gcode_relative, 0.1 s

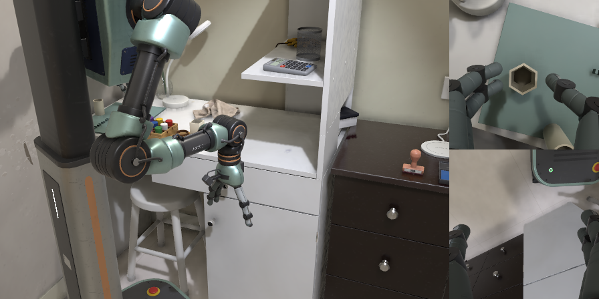R 204 -259 763, 0 0 -100, 0 100 0, 126, tips 0 -75 146, 12 74 147, -12 74 147. L 405 630 851, 28 -31 -91, -73 -68 0, 51, tips 0 35 146, 12 -33 146, -12 -33 147. Base. Camera -498 -1093 1462, 57 70 -43, 77 -64 -2

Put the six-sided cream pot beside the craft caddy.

T2 G91 G1 X-0.5 Y1.0 Z-0.5 A0.0 B0.0 C0.0 S51.2
